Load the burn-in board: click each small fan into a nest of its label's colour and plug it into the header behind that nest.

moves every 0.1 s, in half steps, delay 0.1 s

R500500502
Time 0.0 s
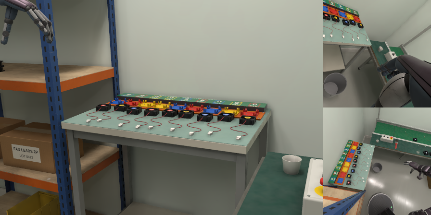C514 R425505452500600500598500520081t513490603i518589604m503590605r489590602l476588586e346473413

R500496502
R500484502e500488498
R500470502e500472498
R499456504e500458500
R499448504e500454502
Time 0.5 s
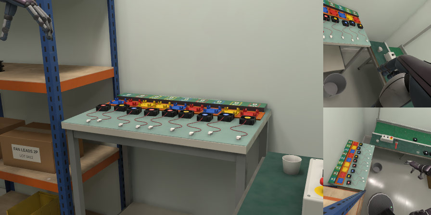C514 R425501452500600500598500520081t513490603i518589604m503590605r489590602l476588586e346468413

R500444502e500452502
R500448502e500454500
R500454502e500456498
R500456502e500458498
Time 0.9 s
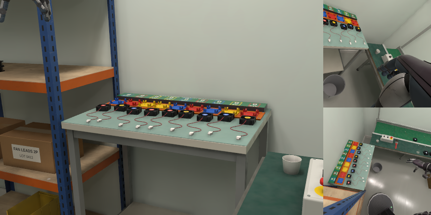C514 R425490452500600500598500520081t513490603i518589604m503590605r489590602l476588586e346458413

R500458502e500458498
R500454502e500456498
R499452504e500454500
R499454504e500458498
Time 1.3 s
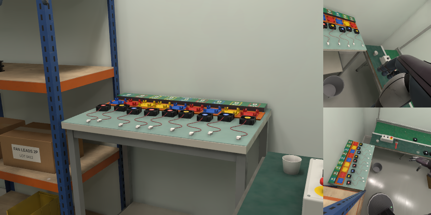C514 R425481452500600500598500520081t513490603i518589604m503590605r489590602l476588586e346449413

R499456504e500458498
R500460502e499458496
R500468502e499464496
R500484502e499482496
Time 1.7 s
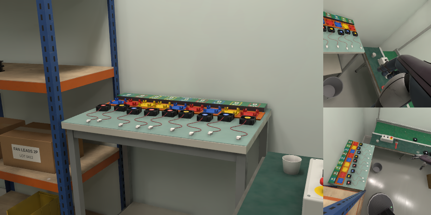C514 R425473452500600500598500520081t513490603i518589604m503590605r489590602l476588586e346440413

hold
hold
hold
hold
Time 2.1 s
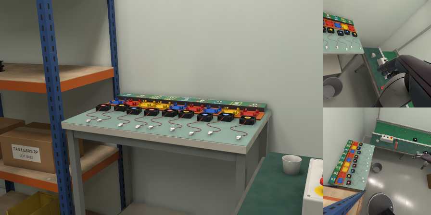C514 R425472452500600500598500520081t513490603i518589604m503590605r489590602l476588586e346440413

hold
R500500502
R500508498
R504522493500498500500e507526487
R506538489500496502500e510540480
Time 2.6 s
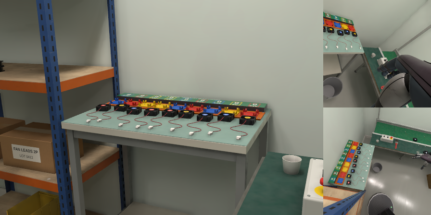C514 R425473451500600500598500521081t513490603i518589604m503590605r489590602l476588586e346441412

R507554483498494502500e515556475
R510566482e516568473
R510578482500496500500e514586470
R508590481500494500500e514600472
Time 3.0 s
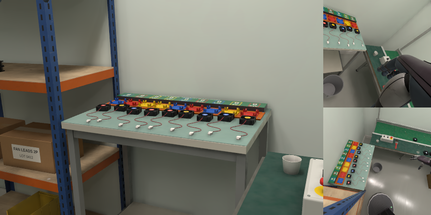C514 R427486447499600499597501524081t513490603i518589604m503590605r489590602l476588586e349454407

R506602483500494500500e509618473
R503612486498496500500e506630479
R500618492500498498500
R495622495501500496500e486642499
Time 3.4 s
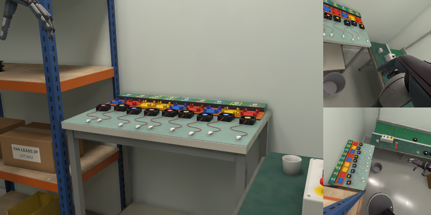C514 R428509444500600500596500527081t513490603i518589604m503590605r489590602l476588586e350478403

R489622502e483652513
R484620511501504496500e476652526
R477618514501508496500e464642538
R472610517501510496500e456634548
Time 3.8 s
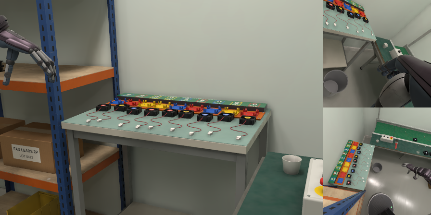C514 R426533444503600501597497524081t513490603i518589604m503590605r489590602l476588586e345508407

R467606520500512498500e451626560
R463598521500514498500e448614567
R459588522500518500500e445600572
R457578522500518502500e444586576
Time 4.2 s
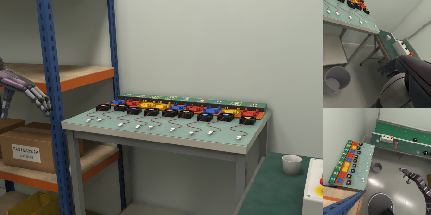C514 R418553448504600501599496515081t513490603i518589604m503590605r489590602l476588586e335532420

R457568522500518502500e446572577
R459558520500518502500e450560574
R462548519499516504500e458546565
R466538516499514504500e464534556
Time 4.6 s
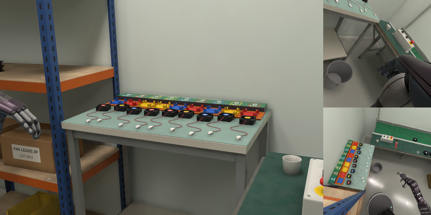C514 R410566452502600501600498502081t513490603i518589604m503590605r489590602l476588586e324544435

R473530513499512504500e472524545
R480522510499508504500e481518535
R488514508500504502500e487510522
R495506503
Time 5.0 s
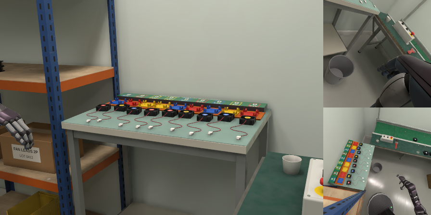C514 R405570453500600500600500496081t513490603i518589604m503590605r489590602l476588586e320548442

hold
hold
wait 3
R499498504
hold
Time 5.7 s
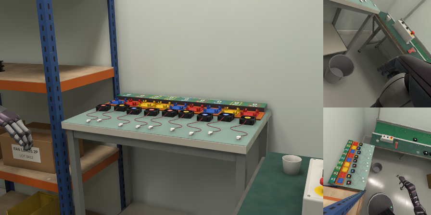C514 R405571453500600500600500496081t513490603i518589604m503590605r489590602l476588586e319548442

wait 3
Rr500497501
Ri501500500m501500500r500480500l501490505
Ri502500500r501451484l504464503
Rm502500500r502450462l506447484
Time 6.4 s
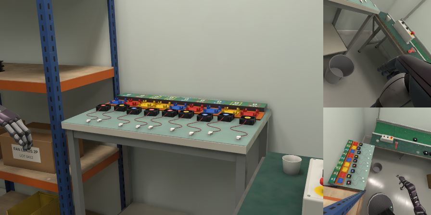C514 R405570454500600500600500496081t513490603i518589604m504590605r489576603l477582589e319548442

Rr502469457l504459461
Rr501491473l502483463
hold
Rl501500496
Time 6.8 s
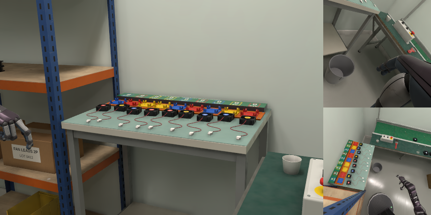C514 R405570454500600500600500496081t513489603i520589604m505590605r491533560l482532554e319548442

Rr500501496l500500498 B501499502
B505497511
R502500502 B512492526
B520487542
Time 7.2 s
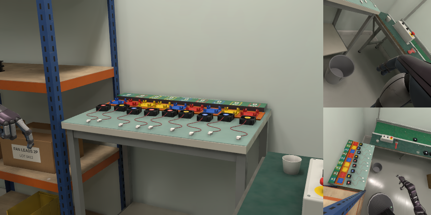C514 R407570455501600500600499498081t513489603i520589604m505590605r491534556l482533551e324548442

B527483555
B532480565
B536478573
B536478573
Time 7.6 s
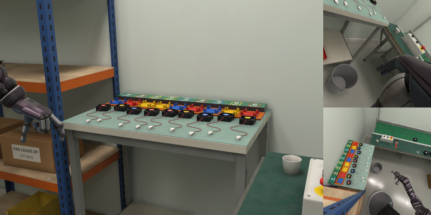C514 R429571469500600501599500515081t513489603i520589604m505590605r491534556l482533550e350548442

B535479572
B531481565
B526484554
B519488539
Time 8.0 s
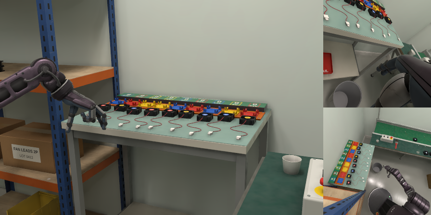C514 R451571490500600500594500534081t513489603i520589604m505590605r491534556l482533550e377548448

B511493524
B505496512
B504494513
B508487526
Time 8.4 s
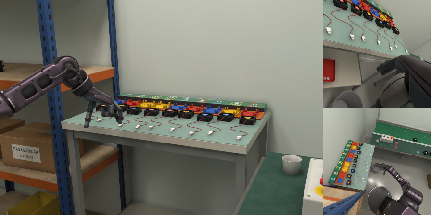C514 R456570498500600500592500540081t513489603i520589604m505590605r491534556l482533550e385548450

B513478544
B518471557
B521467567
B523465572
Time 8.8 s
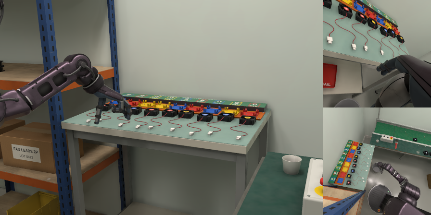C514 R467570509500600501586500552081t513489603i520589604m505590605r491534556l482533550e405548454

B524464574
R497500504498502500500 B522466569
B519471561
B516476551
